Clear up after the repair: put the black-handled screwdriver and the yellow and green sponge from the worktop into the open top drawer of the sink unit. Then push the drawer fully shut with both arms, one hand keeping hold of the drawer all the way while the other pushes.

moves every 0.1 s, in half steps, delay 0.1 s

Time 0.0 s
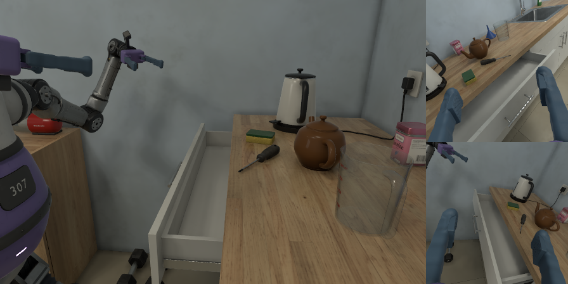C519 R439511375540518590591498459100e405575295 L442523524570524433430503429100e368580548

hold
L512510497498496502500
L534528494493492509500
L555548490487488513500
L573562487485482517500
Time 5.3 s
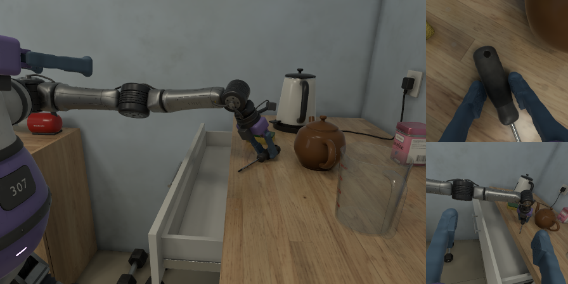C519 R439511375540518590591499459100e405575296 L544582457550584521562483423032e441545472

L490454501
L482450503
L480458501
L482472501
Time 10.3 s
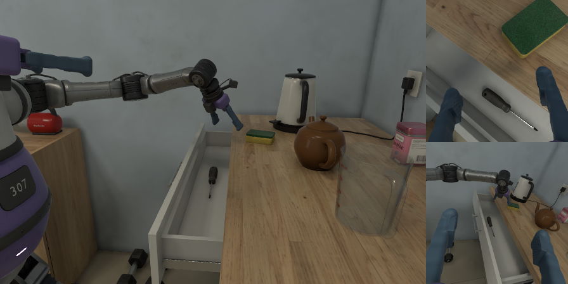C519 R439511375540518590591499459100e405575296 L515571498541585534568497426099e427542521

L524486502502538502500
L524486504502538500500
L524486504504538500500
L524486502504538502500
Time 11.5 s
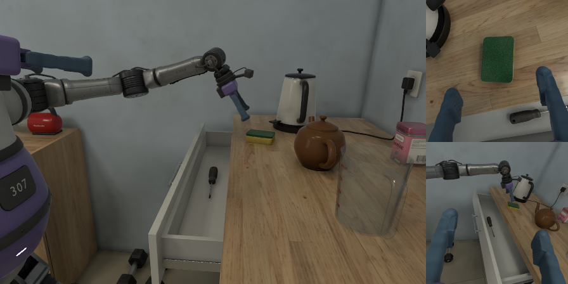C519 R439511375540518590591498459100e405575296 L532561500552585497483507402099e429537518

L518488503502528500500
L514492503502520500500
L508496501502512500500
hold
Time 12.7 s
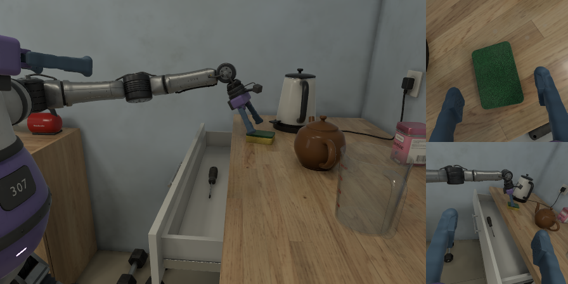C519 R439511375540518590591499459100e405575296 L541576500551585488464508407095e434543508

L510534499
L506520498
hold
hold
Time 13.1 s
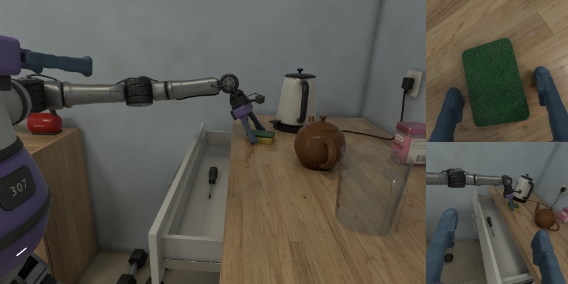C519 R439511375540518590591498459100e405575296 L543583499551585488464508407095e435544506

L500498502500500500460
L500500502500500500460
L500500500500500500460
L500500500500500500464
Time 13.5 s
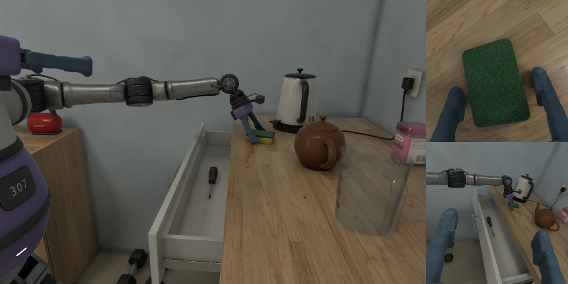C519 R439511375540518590591498459100e405575296 L543582499551585488464508407066e435544506

hold
L500500500500500500495
L500498500
L498486500500500500490
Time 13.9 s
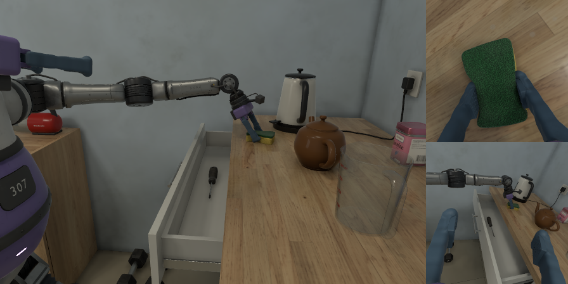C519 R439511375540518590591498459100e405575296 L543582499551585488464508407043e435544506

L498470500500500500490
L490456501500500500507
L482450499
L480458499
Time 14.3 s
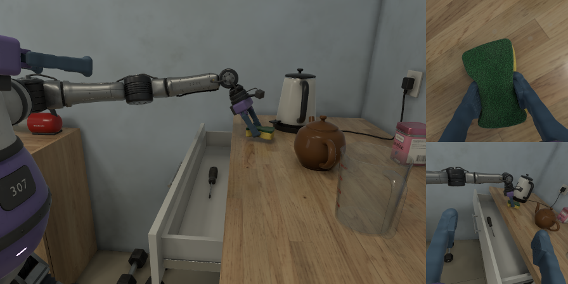C519 R439511375540518590591499459100e405575296 L541575499551585488464509407035e434541509

L482472499
L490486499
hold
hold
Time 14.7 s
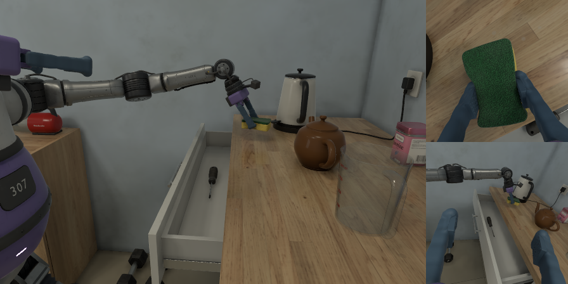C519 R439511375540518590591498459100e405575296 L538570499551585488464509407044e432540513

hold
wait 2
L488502479500510500500
L475504456500520500500
L461504439500528500500
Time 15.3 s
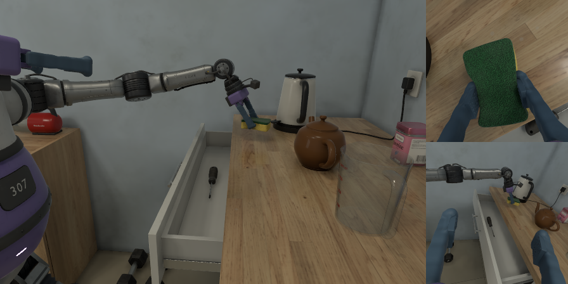C519 R439511375540518590591498459100e405575296 L536570496550585485459508409044e431542515

L454506425500534500500
L450506419500536502500
L450506419500538502500
L452504419500538500500
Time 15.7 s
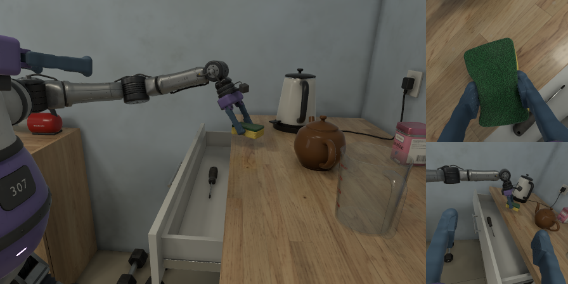C519 R439511375540518590591498459100e405575296 L528571482546585475440509420044e429544519

L452506419498538500500
L450506419498538502500
L450506419500538502500
L452504419500538500500
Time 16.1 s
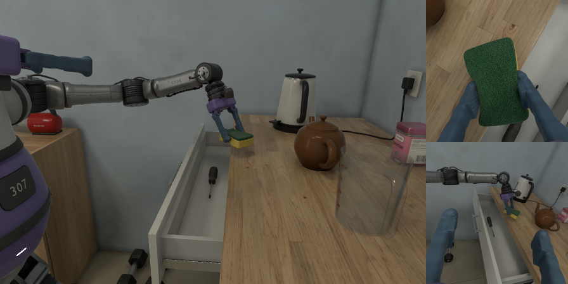C519 R439511375540518590591499459100e405575296 L517572464537585463420509440044e428547519

L452508419500538500500
L450516421498538502500
L450526421498538502500
L455550427500534500500
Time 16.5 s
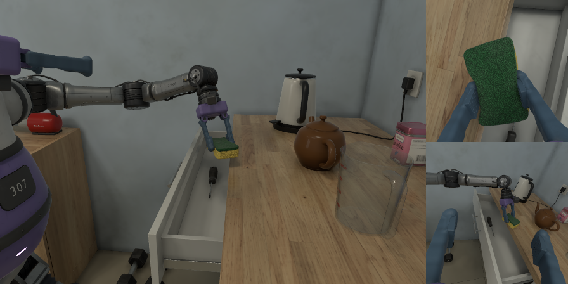C519 R439511375540518590591498459100e405575296 L506574446525586454406509466044e430550516

L461574439500528500500
L475590460500518500500
L488602479500510500500
L495608492
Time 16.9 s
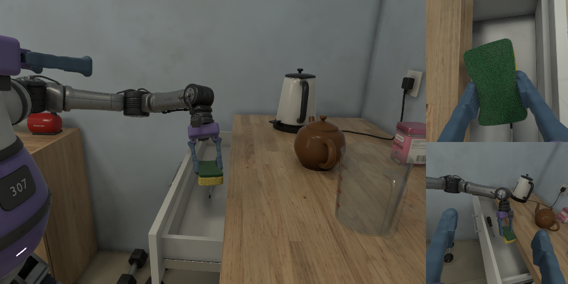C519 R439511375540518590591499459100e405575296 L498589433515586451401509486044e431557512

L498604498
L500588502
L500570502
L500552500
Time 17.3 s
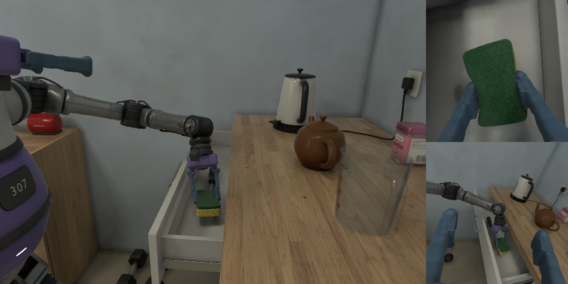C519 R439511375540518590591498459100e405575295 L498613432514586450401508488044e428568511

L500538500500500500533
L500518500
hold
L500500500
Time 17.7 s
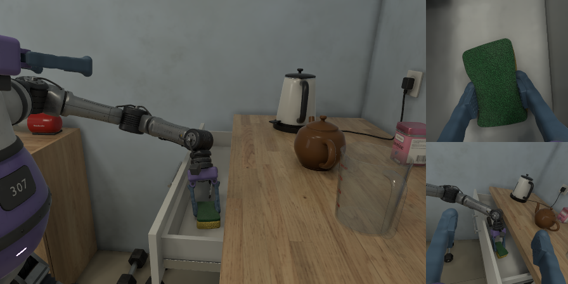C519 R439511375540518590591498459100e405575296 L498620432514586450401509488060e428571510

hold
hold
hold
hold
R507516512496506502460 L500476500
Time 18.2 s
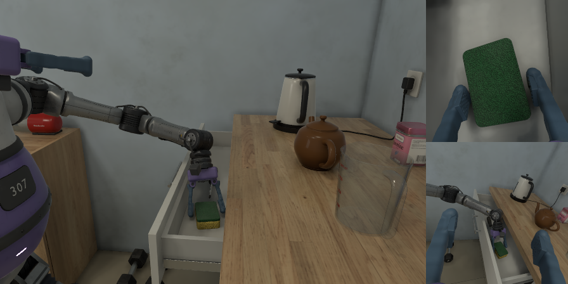C519 R439511375540518590591498459100e405575296 L498620432514586450401509488077e428571510

R514534525492514505460 L500448500
R519552539486522505460 L500420500
R523564546484526507460 L498406502
R526568550482528507460 L493400515500500498500
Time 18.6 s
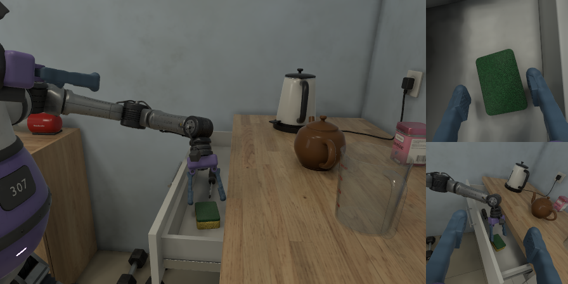C519 R443522383552527581584498447060e405574296 L497604432514586450401509488077e429564512

R526568550482528507460 L486408527502500494467
R524566548482528507460 L472430550501502490500
R523566546483530509478 L459458573503502488500
R523564546483530509500 L452480586503502484500e438484587
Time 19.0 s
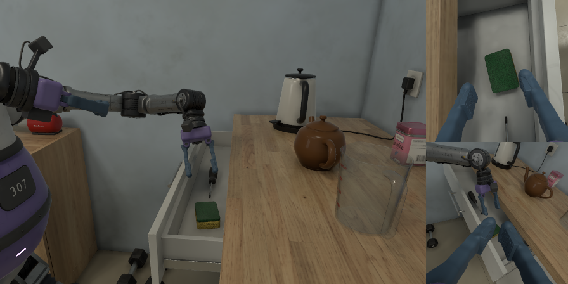C519 R449537393566540564571495430000e412572303 L492588443520585452402516488044e423558524

R523566546482528507500 L450494590505504484500
R523568546482530507500 L448500590505504484500
R523570546482530507500 L450502590503502484500
R522572549482530507500e534474560 L448502590505502484500
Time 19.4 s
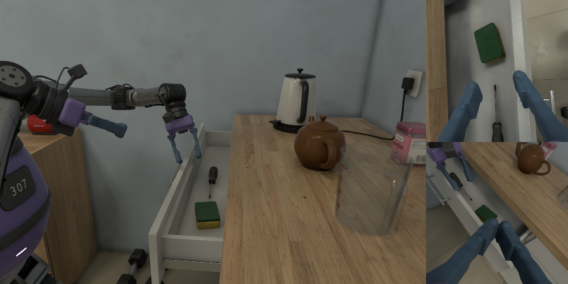C519 R453549403574550545557489418000e418571313 L482587460529584453404528491044e411556538

R519574547482530507500e536450550 L448500590505504484500
R519578545482528505500e534440550 L450500588505504482500
R519582547484528505500e530440560 L450502590505504482500
R517584547486528505500e527444568 L450508588505504480500
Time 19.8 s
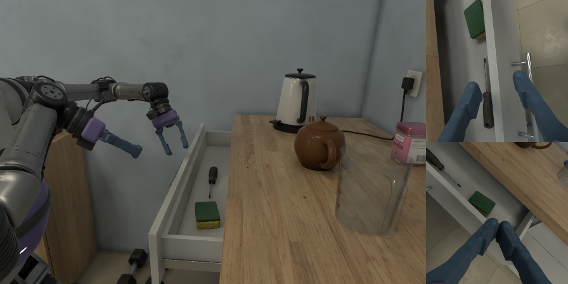C519 R459569415579558517535479409000e427559329 L469588482541580456410543494044e382548554

R515586545488526505500e521450573 L452518584506504475500
R511590541490522503500e514460575 L459532569508504471500
R507590536492520501500e508466576 L468544553508504469500
R500592528496514496500e503472568 L477552536508504467500
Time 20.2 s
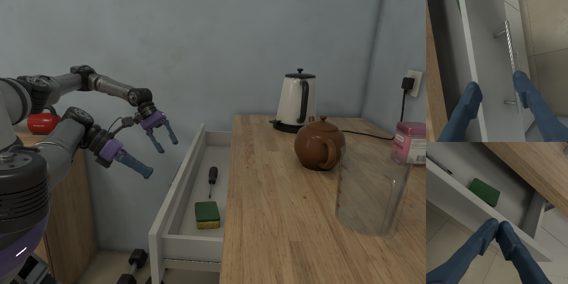C519 R461588424580560498519472406000e430550346 L460594497556572459421562500044e360536558

R496588522502508494500e500478554 L484554521508504467500
R493572511503504492500e499486540 L491546509506504473500e490496501
R490550503506500494500e498492522 L494534502503504482500
R492524501e499496510 L498516498
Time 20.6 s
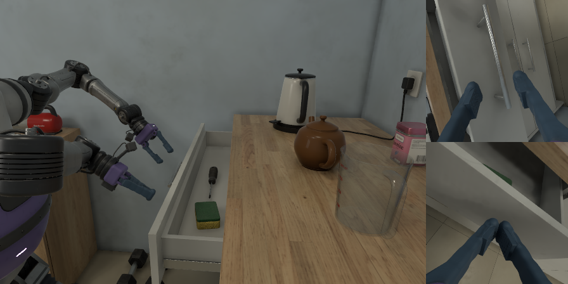C519 R460604427584555496513472405000e430546355 L457604501568561460435576505044e357534557

R496508500e500498500 L500506498502500498500
R500500500500500500500
hold
R502502500 L502502498
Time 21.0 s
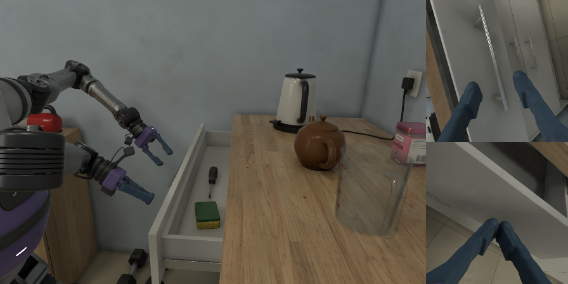C519 R460605427584554496513473405000e430546356 L457605500569561460436577506044e357535558

R512514499 L517514489
R524526498 L537530479
R532532498 L548540474
R534528498 L548540472
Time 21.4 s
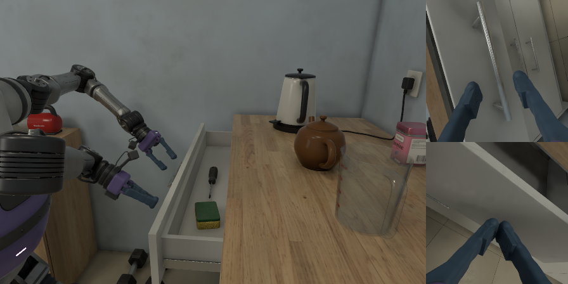C519 R464609426584554496513473405000e430549355 L464611496569561460436576506044e365542558

R532516498 L538532477
R528506498 L529524484
R516500499 L516514493
hold
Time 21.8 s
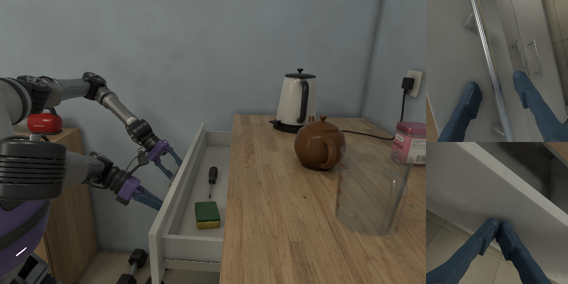C519 R470612426584554496513473405000e430550355 L470616493569561460436576506044e373547556

R500498498
L498498500500500500460
L500500500500500500460
L500500500500500500460
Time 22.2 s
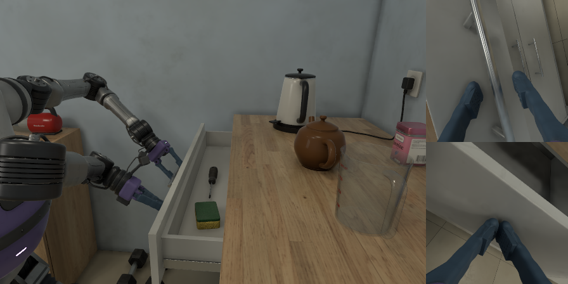C519 R470611426584554496513473405000e430550355 L470616493569561460436576506034e374547556

L500500498500500500477
hold
hold
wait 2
R514500499 L506498500
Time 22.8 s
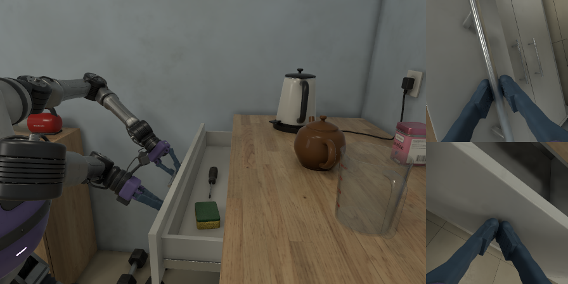C519 R470611426584554496513473405000e430550355 L470616493569561460436576506008e374547556

R532500498 L518498499
R556500494 L542498495
R576500492 L562498493
R586500492 L574498493
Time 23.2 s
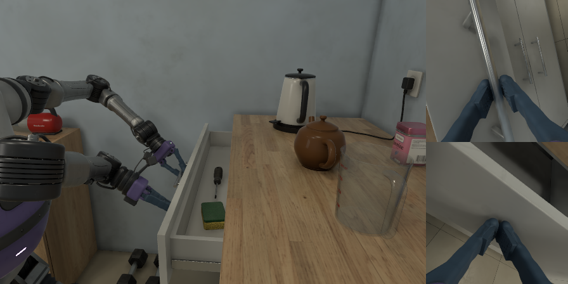C519 R479611425584555496513473405000e430550354 L479616492569561460436577506008e380550554

R588500492e500496504 L574498493
R588500492 L574498493
R588500492 L574498493
R588500492 L574498493
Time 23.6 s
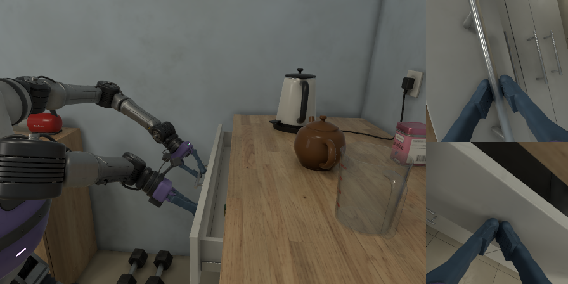C519 R496611424584555496513473405000e430550355 L497616490569561460436577506008e393555549

R588500492 L574498493e558506468
R583500490 L570498493e556506466
R577500490 L564498493e548510466
R562500493 L548498494e534510473
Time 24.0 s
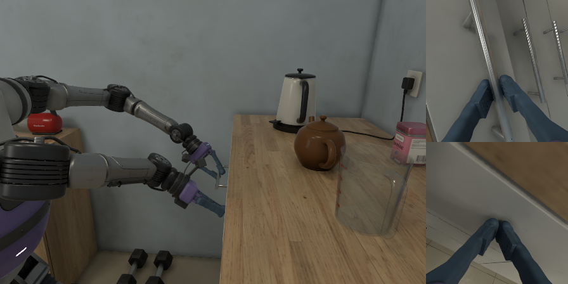C519 R511611423584555496513473405000e429552359 L511616489569560461436577506008e403556543

R548500494 L534498496e525508480
R538500495 L524498496e517506485
R532500496 L520498497
R518498497 L506498498
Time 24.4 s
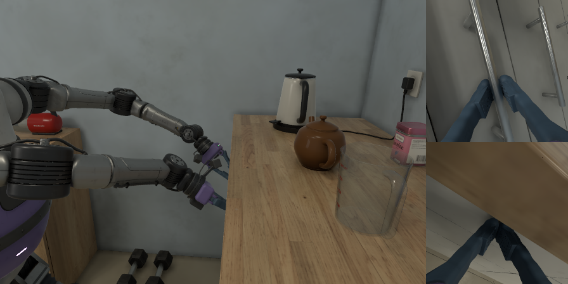C519 R520611422584555496513473405000e427555365 L520616489569561461436577506008e410559537

hold
L502498500498500500500
hold
hold
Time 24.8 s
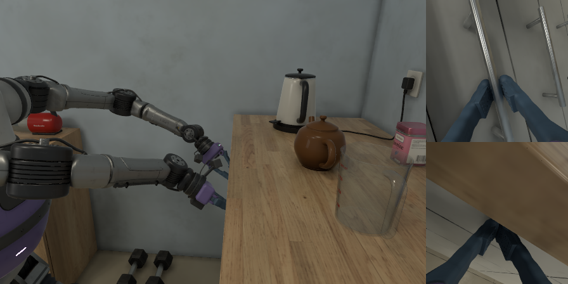C519 R520611422584555496513473405000e427555365 L520616489569561460436576506008e410559537

R500498498 L504498498500500500534
R480498499 L500496500
R452502504 L486484507
R432500507 L467474520
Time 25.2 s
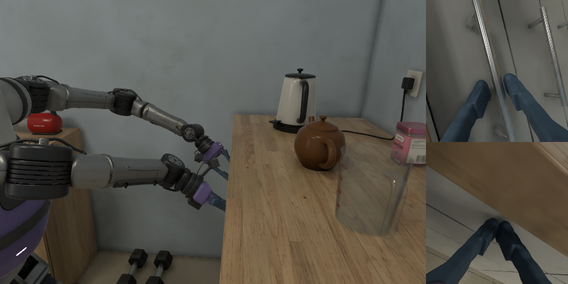C519 R517611422584554496513473405000e428554363 L520615488569561460436577506032e410559537

R422500508 L448458532
R420500506500500500540 L437448537
R422500506500500500540e505486484 L433442539
R430500507500500500540e503488492 L435444539498500500538
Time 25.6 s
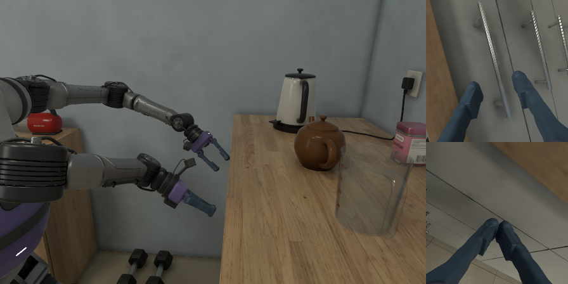C519 R498611424584554497514473405010e430550355 L507603496569561461436577506042e396551548

R446502504498500502540e502492494 L446456532
R464500503500500502540 L463470521
R480500501500500500531 L483484509
hold
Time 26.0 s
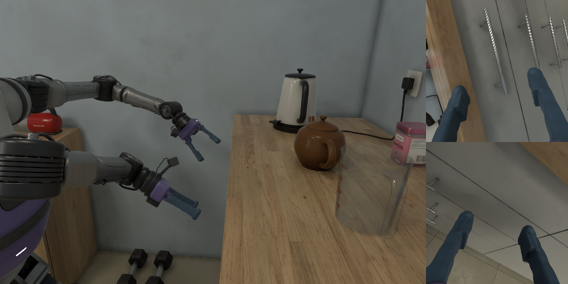C519 R490611424584554497514473405081e430549354 L498596501569560460436577505080e387548553

L500500500
hold
hold
hold
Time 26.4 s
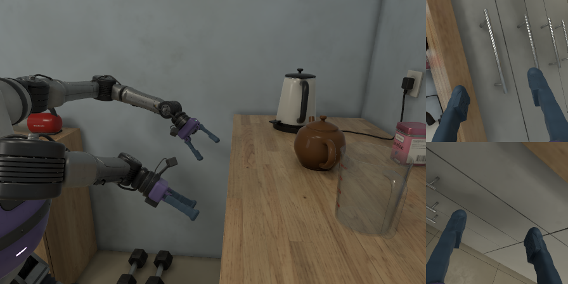C519 R489611424584554497514473405081e430549354 L498596501569560460436577505080e387548553

hold
hold
hold
hold
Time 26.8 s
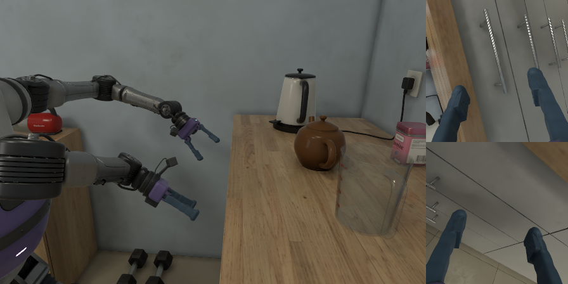C519 R489611424584554497514473405081e430549354 L498596501569560460436577505080e387548553

done
